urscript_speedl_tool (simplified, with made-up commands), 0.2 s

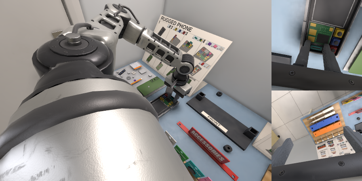R 333 -15 -256, 0 100 0, -40 0 92, 110. L 186 475 361, 0 100 0, -59 0 81, 27. Base. Head 66 49. Camera 506, 0 76 65, 100 0 0

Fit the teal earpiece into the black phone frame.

right: speedl(in_tool([0.000, 0.000, 0.000, 0.00, 0.00, 0.00]), a=5)
right: rq_move(0)
left: speedl(in_tool([0.000, -0.001, -0.020, 0.00, 0.00, 0.00]), a=5)
left: rq_move(192)
set_base([0.000, 0.000, 0.00])
set_head([0.00, 0.00])
